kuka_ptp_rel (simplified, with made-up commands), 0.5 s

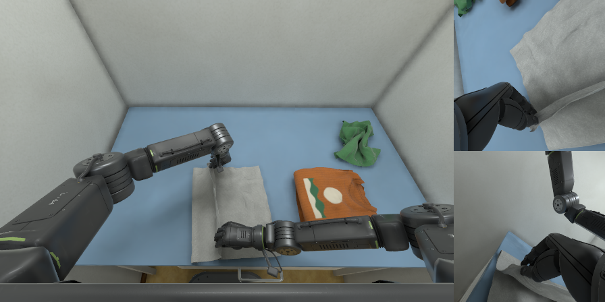R joints 39 43 -107 107 42 13 -5, 246 24 851, 0 59 -81, 14 80 58, 0, tips 12 32 105, 18 41 105, 2 40 107, -11 38 102, -23 39 92. L joints 54 13 -82 71 44 -73 -8, 517 50 852, 0 59 -81, -40 74 54, 0, tips 12 -32 105, 16 -44 106, 4 -43 106, -10 -39 102, -23 -40 92. Torso joints 839. Base. Head 0 55. Camera 127 -1 1499, 58 0 -82, 0 -100 0

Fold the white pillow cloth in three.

R: PTP_REL {A1 1.31, A2 -0.93, A3 -4.30, A4 -5.62, A5 -2.71, A6 9.06, A7 3.29}
L: PTP_REL {A1 0.25, A2 -5.13, A3 -2.72, A4 -7.31, A5 -0.70, A6 0.83, A7 0.25}
